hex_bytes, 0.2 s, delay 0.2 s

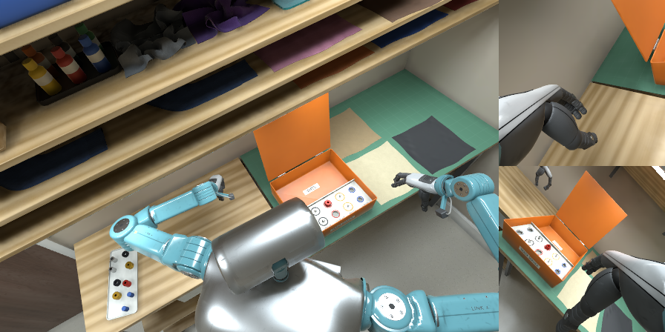R 396 915 427, 0 100 0, -55 0 83, 96, tips 15 -12 123, 21 106 124, 4 106 125. L -281 1016 549, 0 100 -1, 8 -1 -100, 40, tips 15 -19 125, 21 -74 126, 4 -74 125. Base. Camera 1178, -13 83 55, 99 16 0

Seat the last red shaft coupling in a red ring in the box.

80080080080080080000080080080080080080080080080070C7FE806806800772962800800800800800800800800800800800800
